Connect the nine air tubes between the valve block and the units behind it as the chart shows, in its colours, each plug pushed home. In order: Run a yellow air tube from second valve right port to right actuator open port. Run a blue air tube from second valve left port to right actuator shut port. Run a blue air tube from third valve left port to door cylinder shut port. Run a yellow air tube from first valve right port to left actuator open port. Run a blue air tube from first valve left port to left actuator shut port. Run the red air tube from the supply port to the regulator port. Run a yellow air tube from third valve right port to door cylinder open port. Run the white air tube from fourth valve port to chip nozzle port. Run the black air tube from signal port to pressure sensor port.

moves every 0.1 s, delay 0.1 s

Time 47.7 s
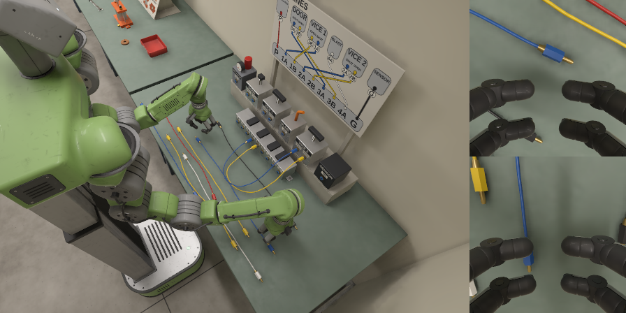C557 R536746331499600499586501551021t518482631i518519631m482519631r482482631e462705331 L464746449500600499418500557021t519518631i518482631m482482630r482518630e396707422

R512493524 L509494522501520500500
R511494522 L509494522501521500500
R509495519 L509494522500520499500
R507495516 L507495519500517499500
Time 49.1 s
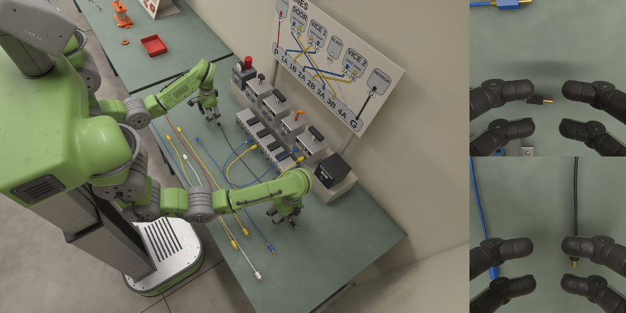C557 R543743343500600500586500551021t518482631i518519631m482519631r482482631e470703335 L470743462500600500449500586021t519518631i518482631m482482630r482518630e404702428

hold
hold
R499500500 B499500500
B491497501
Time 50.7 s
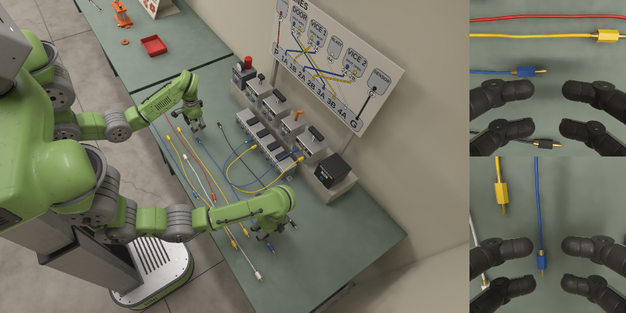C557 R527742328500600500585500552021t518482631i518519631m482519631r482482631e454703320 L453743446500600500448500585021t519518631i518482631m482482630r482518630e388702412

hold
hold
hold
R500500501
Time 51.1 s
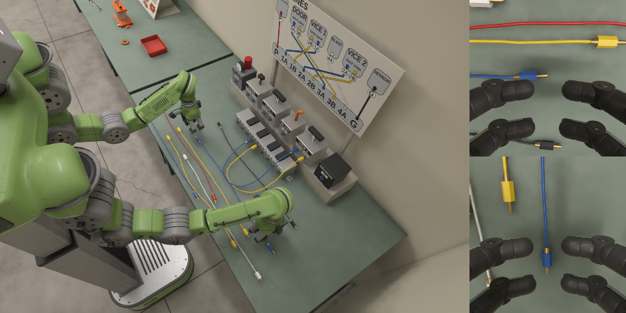C557 R527743328500600500585500552021t518482631i518519631m482519631r482482631e454703319 L454744446500600500448500585021t519518631i518482631m482482630r482518630e388702412

R502499502 L503499502
R511500507 L512500508
R524502515 L525502516
R535506522 L536505524
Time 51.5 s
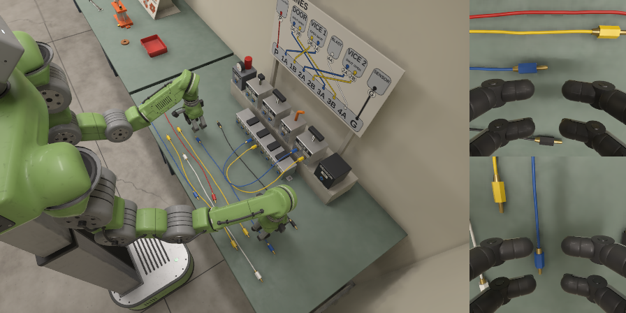C557 R534744332500600500585500552021t518482631i518519631m482519631r482482631e459702321 L461744450500600500448500585021t519518631i518482631m482482630r482518630e393701415

R540510526 L543509527
R541514526 L543513527
R535516523 L538515524
R527515518 L529515519
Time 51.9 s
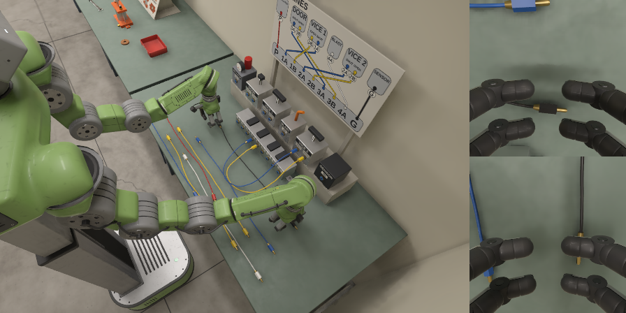C557 R550750342498600500585502552021t518482631i518519631m482519631r482482631e474696326 L478750461498600500448500585021t519518631i518482631m482482630r482518630e409697424

R517512512 L518512512
R507505506 L507506505
L501501501
hold
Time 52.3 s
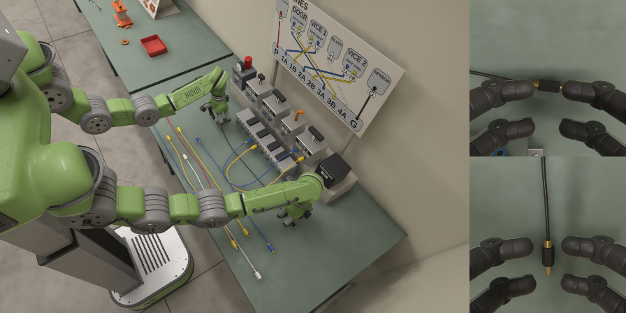C557 R554753344500600500585500552021t518482631i518519631m482519631r482482631e478694328 L482753463500600500448500585021t519518631i518482631m482482630r482518630e414696426

hold
hold
R499500500 L499514500
L498527501
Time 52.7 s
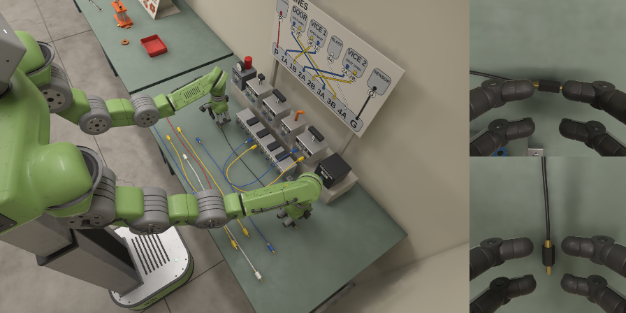C557 R554753344500600500585500552021t518482631i518519631m482519631r482482631e478694328 L482755463500600500448500585021t519518631i518482631m482482630r482518630e414697426

L497531500499500500500
L498523500
L497513499500500499500
L495504498
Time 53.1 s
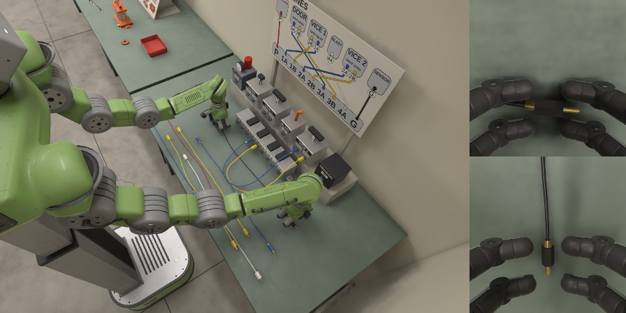C557 R554753344500600500585500552021t518482631i518519631m482519631r482482631e478694328 L481765463500600500448500585020t519518631i518482631m482482630r482518630e413699426

L494500497
L494500496
L494500497t500501500
L495500497
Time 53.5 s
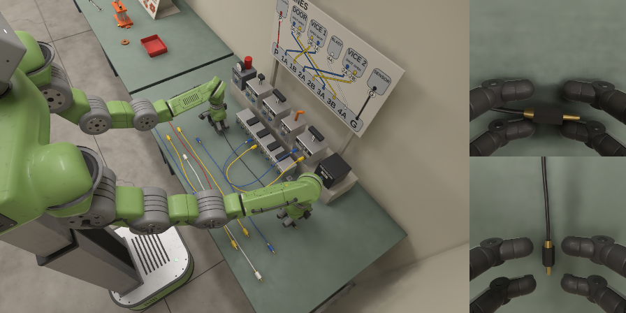C557 R554753344500600500585500552021t518482631i518519631m482519631r482482631e478694328 L479765462500600500448500585020t519518631i518482631m482482630r482518630e411701425

L495500498
L495498498
L497490499500498500500
L500482500500495500500
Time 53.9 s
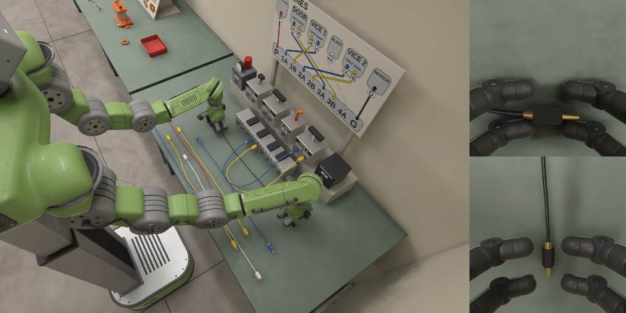C557 R554753344500600500585500552021t518482631i518519631m482519631r482482631e478694328 L478764461500600500447500585021t519519631i518482631m482482630r482518630e410702424

L502482499500489500500
L501488499500484500500
L501492499500481500500
L500494498500481500500
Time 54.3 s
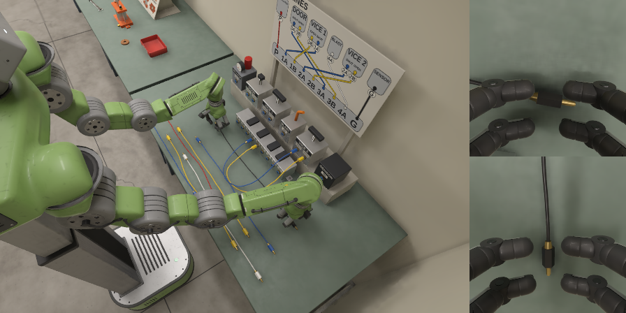C557 R554753344500600500585500552021t518482631i518519631m482519631r482482631e478694328 L479758461500600500429500570021t519519631i518482631m482482630r482518630e411700424

L500495498500481500500
L500496498500481500500
L500496499500481500500
L500496499500481500500
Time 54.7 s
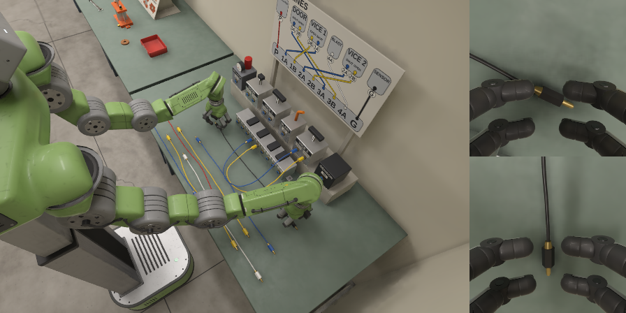C557 R554753344500600500585500552021t518482631i518519631m482519631r482482631e478694328 L480757460500600500413500549021t519519631i518482631m482482630r482518630e411701424

L500496498500481500500
L500496498500481500500
L500497498500481500500
L500497499500481500500
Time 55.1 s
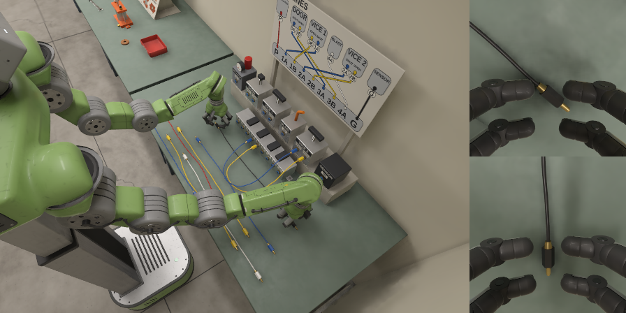C557 R554753344500600500585500552021t518482631i518519631m482519631r482482631e478694328 L480755460500600500404500526021t519519631i518482631m482482630r482518630e412701424

L499497498499481500500
L499497498499481500500
L500497499500481500500
L500497499500481500500
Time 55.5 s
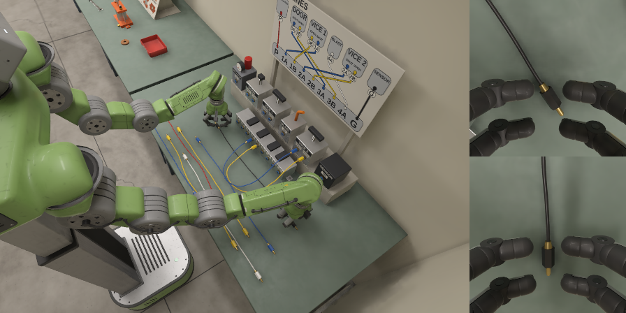C557 R554753344500600500585500552021t518482631i518519631m482519631r482482631e478694328 L481754459500600500400500496021t519519631i518482631m482482630r482518630e412701424

L500496498500481499500
L500497498500482499500
L500497498500482500500
L500497498500483500500
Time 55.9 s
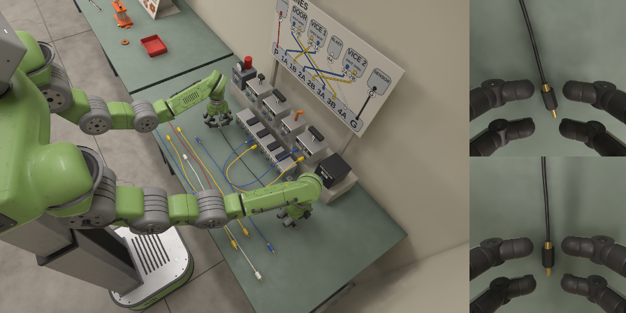C557 R554753344500600500585500552021t518482631i518519631m482519631r482482631e478694328 L481754458500600500404500473021t519519631i518482631m482482630r482518630e412701424

L499497498500485500500
L499498499500489500500
L499499499500494500500
hold
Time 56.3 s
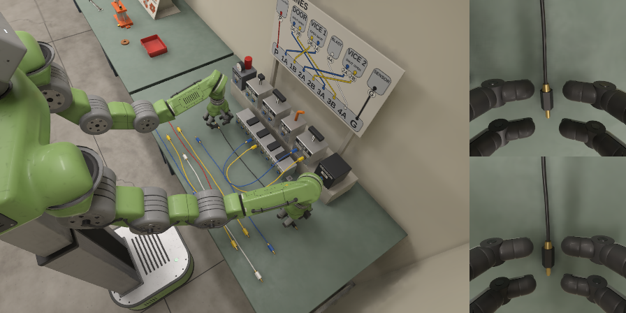C557 R554753344500600500585500552021t518482631i518519631m482519631r482482631e478694328 L481753458500600500410500457021t519519631i518482631m482482630r482518630e413701424

hold
L498499500500500500500
R499501500 L498501500500499500500
R499511499500501500500 L499512501500496500500
R499522499500502500500 L500523502500494500500
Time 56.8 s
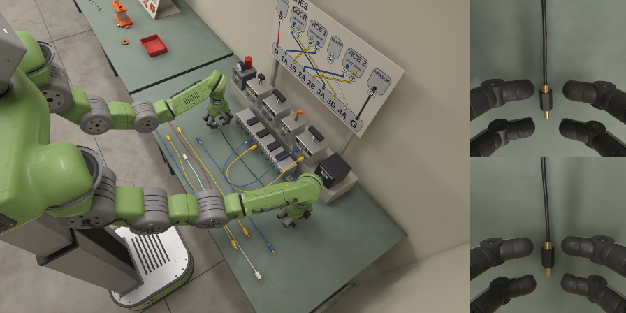C557 R554755344500600500585500552021t518482631i518519631m482519631r482482631e478694328 L481755458500600500411500455021t519519631i518482631m482482630r482518630e413702424

R499527499 L500527502500495500500
R500524500 L499524501
R499516500 L499517500
R498508500 L498509499
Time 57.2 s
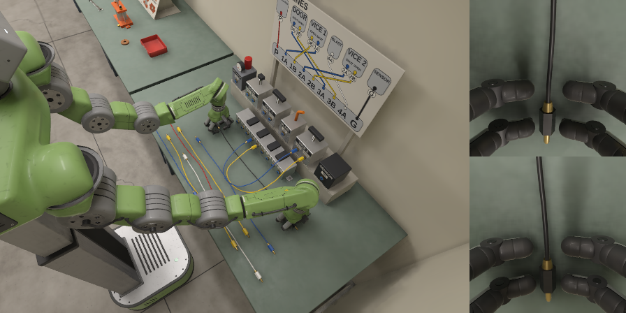C557 R554765344499600500586500551021t518482631i518519631m482518631r482482631e479695328 L482765458499600500413499451021t519519631i518482631m482482630r482518630e413704424

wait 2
Rr500499500
hold
Rt500502500i500497500m500497500r500502500 Lt500497500i500503500m500502500r500498500
Rt500505500i500495500m500495500r500504500 Lt500495500i500505500m500505500r500495500
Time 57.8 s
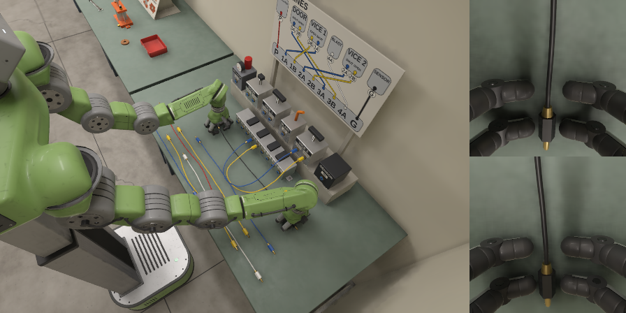C557 R554765344500600500586500551019t518483630i518517630m482517630r482483630e479695328 L482765458500600500413500451019t519517630i518483630m482482630r482517630e412704424

hold
Ri500495500m500495500r500504500 Lt500497500i500505500m500504500r500496500
Rt500503501i500496501m500495501r500504501 L498502500t500497501i500504501m500502501r500499501
Ri500496500m500501500r500499500 L498502500500500500500i500504500m500499500r500501500
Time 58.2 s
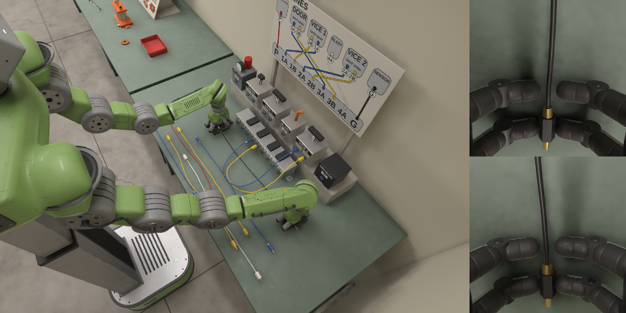C557 R554765344500600500586499551009t518487630i518512630m482513631r482485630e479695328 L482765458500600500413500451009t519513630i518488630m482486630r482514630e412704424

Rt500503500i500495500r500499500 Lt500497500i500505500
Rt500504500i500495500 Lt500496500i500505500m500499500
Ri500495500 Li500505500
Rt500503500i500495500 Lt500497501i500504501
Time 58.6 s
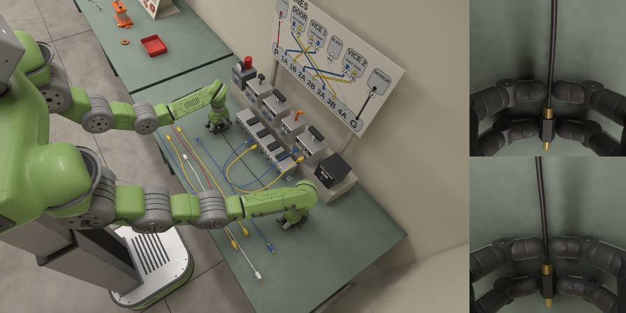C557 R554765344500600500586500551001t518491631i518508631m482515630r482485630e479695328 L482765458500600500413500451001t519509630i518492631m482485630r482515630e412704424

Rt500504500i500495500 Lt500497500i500505500
Ri500495500 Lt500496500i500505500
Rt500503498i500494497m500495498r500506498 Lt500500499i500501499
Rt500510492i500483487m500483490r500517490 Lt500493495i500512492m500512494r500489495
Rt500517486i500474478m500474482r500526482 Lt500486489i500522483m500522486r500478486
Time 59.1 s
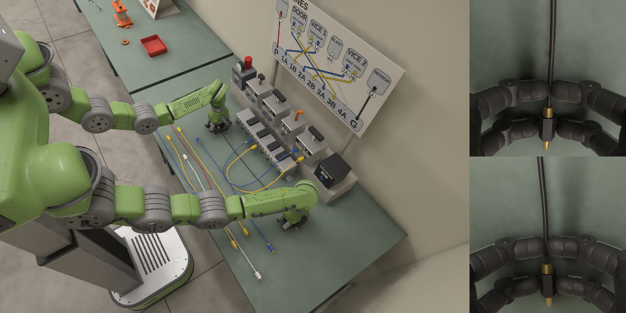C557 R554765344500600501586500551000t518492630i518506630m482513629r482487629e479695328 L482765458500600500413500451000t519509630i518494630m482486630r482514630e412704424

R498502499499500500500t500518486i500472477m500474481r500526481 Lt500481485i500528476m500528479r500473480
R498500499t500515489i500477482m500478486r500523485 L498500499t500482486
R498494499t500513491i500479484r500522487 L498494499t500484488i500523481m500524484r500476484
R496485500t500514490i500479483r500523486 L497486500t500486490i500522484m500522487r500478487
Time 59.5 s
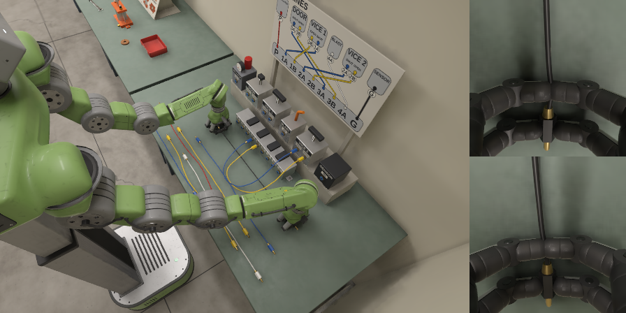C557 R554764344500600500586500551000t518494629i518503629m482512628r482488628e478695328 L481765458500600500413500451000t519507629i518496628m482489628r482512628e412704423

R487477503i500478482m500477484r500523484 L489477503t500485489i500523483m500522485r500477486
R474476507t500515488i500477481m500476483r500524483 L477475506t499484488i500523482m500523484r500476484
R460484510t500516488i500476480m500475483r500525483 L462484510500499500500t499483487i500525480m500524483r500475483
R451492513i500475480m500474482r500525482 L453493514m500525482r500475482
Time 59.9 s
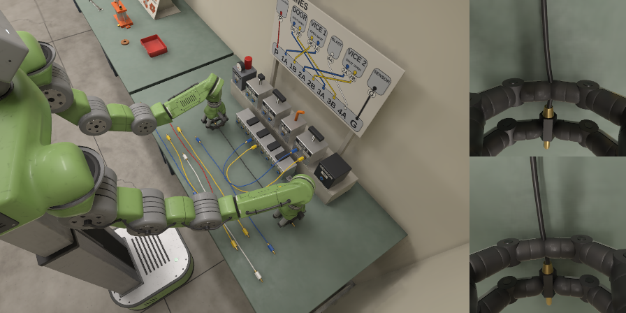C557 R546756346501600500586499551000t518494629i518503629m482512629r482488629e470701328 L474756460501600500413501451000t518506629i518496629m482489629r482512629e406706423

R446499514500499501500t501517487i500475479m500474481r500526481 L449500515499499501500t500483487i500526479r500474482
R447500514i500474478m500473480 L449501515499499501500t501482486i500526478m500526481r500474481
R447501514 L449501515
R448500514e479509499 L449500515500499501500e471504494
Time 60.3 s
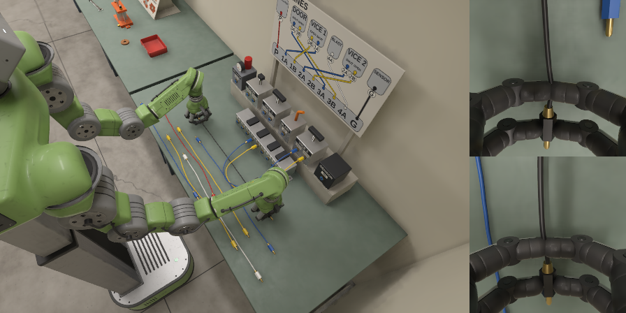C557 R524756352501600500586499551000t519494629i518503629m482512629r482488629e452710328 L453756467501600500414501450000t519506629i518496629m482489629r482512629e393711421

R447500514 L449500515
R448501513r500527480 L450501514500499501500
R454510511500499501500 L457510512500499501500
R465517509 L467517510500499501500
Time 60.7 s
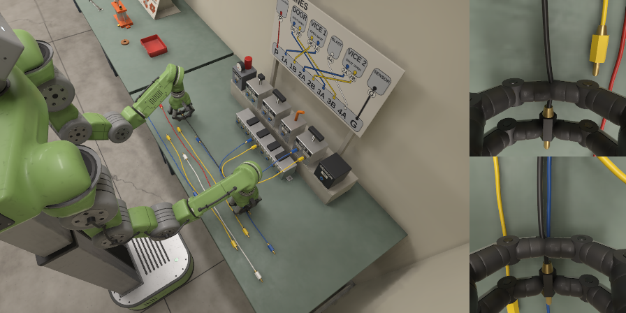C557 R504757358501600500586499552000t519494629i518503629m482512629r482488629e437715325 L434758473501600500414501448000t519506629i518496629m482489629r482512629e382713418

R480522505 L481521505
R493519501 L493518503
R499512500 L499511500
L500504499
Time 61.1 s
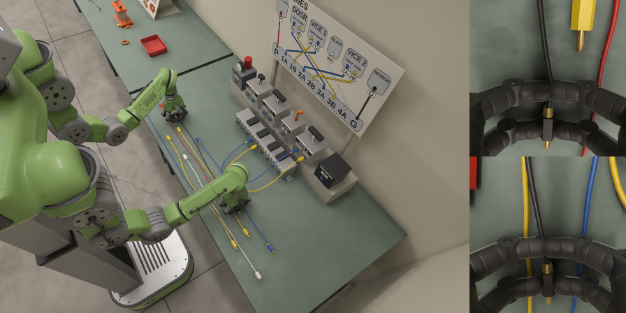C557 R500764360500600500585500552000t519494629i518503629m482512629r482488629e433718324 L429765475500600500415500448000t519506629i518496629m482489629r482512629e380715417

hold
hold
hold
R499501499
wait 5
Rt499516488i500476480m500475482r500526482 L499501499t499483487i500525480m500525482r500475482
R499501498t499508493i500487489m500484490r500516490 Lt499492493i500513489m500515490r500484490
Rt500494500i500505499m500499499r500502499 Lt500505499i500495499m500501499r500498499
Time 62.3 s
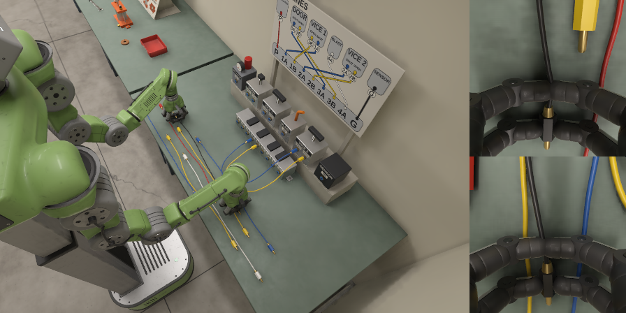C557 R499764359500600500585500552000t519494629i518504629m482512629r482488629e433718324 L429765475500600500414500448000t518506629i518496629m482489629r482512629e380715417

R499501499t500488502i500515501m500507501r500494501 Lt500512502i500486502m500493502r500506502
R499502500t500487503i500517502m500508502r500493502 Lt500513502i500484502m500492502r500507502
R499501500t499491502i500515502m500508503r500492503 L500501498t500512502i500487502m500491502r500508502
R498500500t499494501r500493502 L500500498i500494501m500496501r500504501
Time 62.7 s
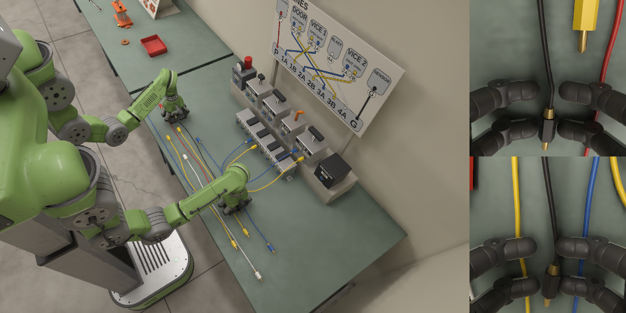C557 R500764360500600500585500552023t518481631i518520631m482519631r482483630e433718324 L430765474500600500414500448023t518520630i518481630m482481630r482519630e380715417

Ri500502500 L500500497m500497501
R498499500i500498500m500501500 L499499498t500501501m500499501r500500501
R498495500t500499500i500497500 L499495498
R499484499t501501499i500499499m500499499r500499500 L500484498t500497500r500499500
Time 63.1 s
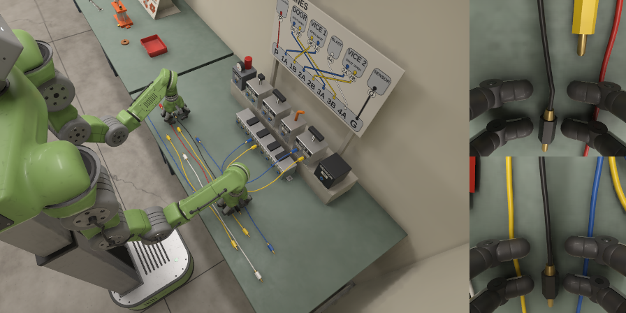C557 R499764360500600500585500552026t518479631i518520631m482521631r482479631e433718324 L429764474500600500415500448026t518522631i518480631m482480631r482520631e380715417

R502473496t501506498i500495498m500493497r500506498 L503473496t500496498i500504498m500504498r500496498
R511468486t500510496i500490495m500487494r500513494 L511467487t500493497i500508496m500509496r500492496
R521470474t500501501i500499501m500499501r500502501 L520469475500499500500t500499500i500502499m500503499r500498499
R530477464i500503502m500504502r500498502 L529476466i500498501m500498501r500502501
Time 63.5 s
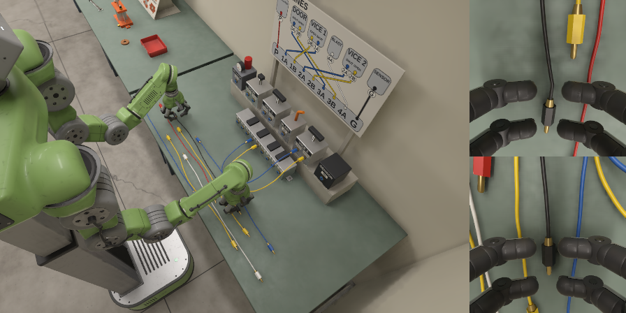C557 R505751353500600500585500552014t518484629i518515629m482514629r482486629e436714324 L435751467500600500415500447016t518517630i518485629m482485629r482515629e381712417

R534484458 L534484460500499500500
R536490456r500497501 L536490458500498500500
R536493457 L536494458i500499501
R534500458e524490491 L535501458499499500500
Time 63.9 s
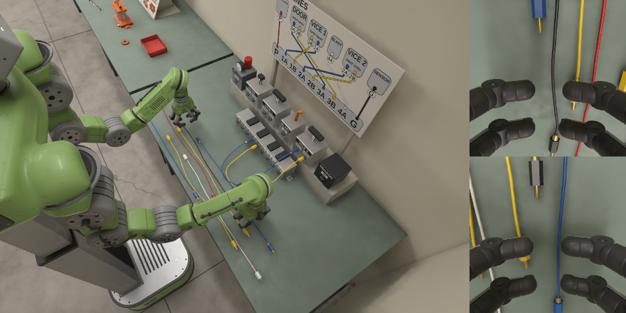C557 R519748335499600501585500552021t519482631i518518631m482518630r482482631e446709322 L450748450500600501416500446021t518519630i518482630m482482630r482518630e386711413

R532507460e522493490 L533507460499499500500
R527512466 L527512466499499499500
R521512474 L520513475
R511507486 L511507486
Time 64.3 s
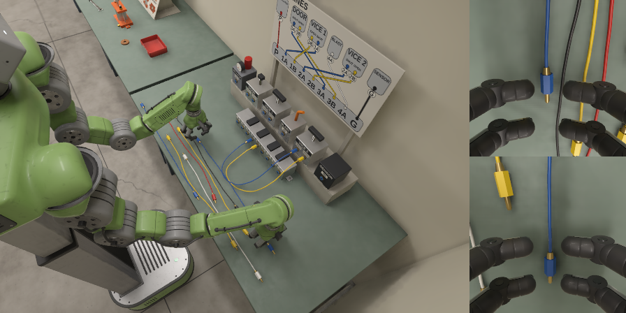C557 R529752323499600500585501552021t519482631i518519631m482519630r482481631e455707318 L460752438499600500417500445021t518519630i518482631m482481630r482518630e392713411

hold
L498500500
R498499501
R499501500500501499500 L498502501500499500500
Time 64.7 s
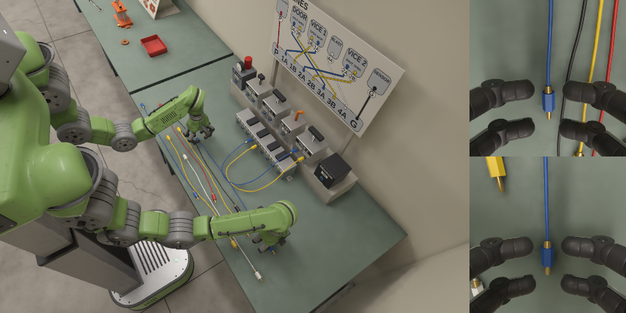C557 R530753322500600500585500552021t519482631i518519631m482519630r482481631e455707317 L460753437500600500417500445021t518519630i518482631m482481630r482518630e392714410

R499512500 L498512501500497500500
R498524500500502499500 L497523502500496500500
R498528500 L497528502500496500500
R499524500 L498525501
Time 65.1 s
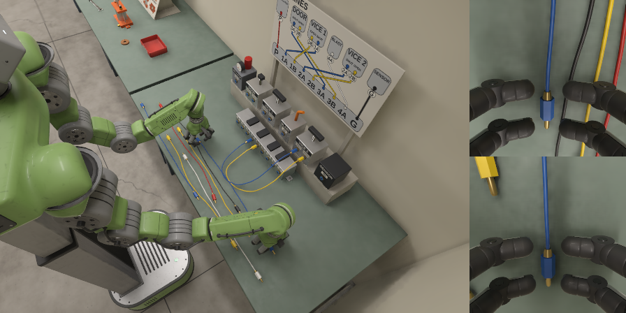C557 R530762322500600500586500550021t519482631i518519631m482519630r482481631e454711317 L460762437499600500420499441021t518519630i518482631m482481630r482518630e391717410

R499516500 L499517501
R498508500 L498509500500500499500
R499503500 L498505500
Lr500501502
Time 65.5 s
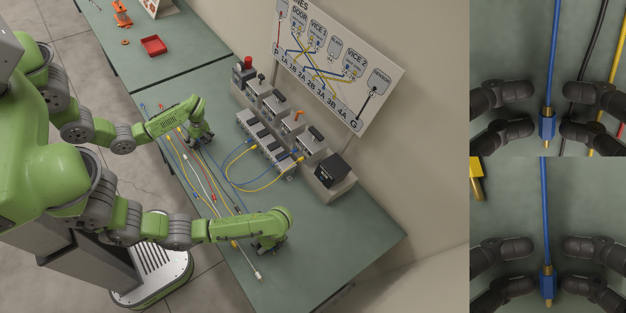C557 R530765322501600500586499550021t519482630i518519630m482519630r482482630e453712317 L460765437500600500420500440020t518518629i518482631m482481630r482517629e390718410

R499502500
Lt500501502r500502503
Rt500503500i500498500m500498500r500502500 Lt500498502i500503500m500502500r500500503
Rt500505500i500495500m500495500r500505500 Lt500496501i500505500m500505500r500497502
